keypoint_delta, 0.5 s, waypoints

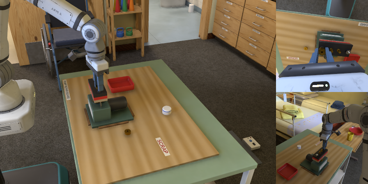R -154 559 914, 0 100 0, -50 0 87, 23. Base. Camera 746, 0 54 84, 100 0 0

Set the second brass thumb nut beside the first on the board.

R501497500497501537500500462
